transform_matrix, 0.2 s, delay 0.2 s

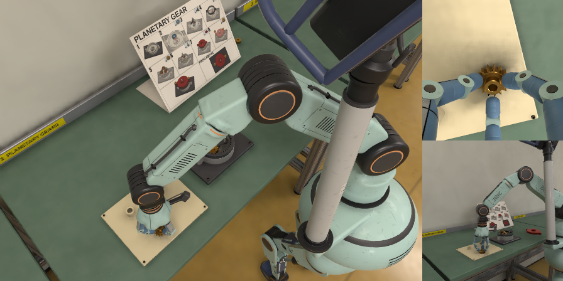R 177 530 38, 0 0 -100, -79 61 0, 26, tips 0 -21 146, 18 10 146, -18 11 147. Base. Camera -216 600 969, 49 -31 -81, -54 -84 -1
matrix: -0.607 -0.795 -0.001 0.177 -0.795 0.607 0.004 0.530 -0.003 0.003 -1.000 0.038; gripper: 0.026; thumb: 0.000 -0.021 0.146; index: 0.018 0.010 0.146; middle: -0.018 0.011 0.147
base: 0.000 0.000 0.000

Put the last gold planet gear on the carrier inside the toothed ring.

matrix: -0.607 -0.795 0.000 0.177 -0.795 0.607 0.006 0.529 -0.005 0.004 -1.000 0.036; gripper: 0.018; thumb: 0.000 -0.017 0.147; index: 0.015 0.008 0.147; middle: -0.013 0.008 0.147
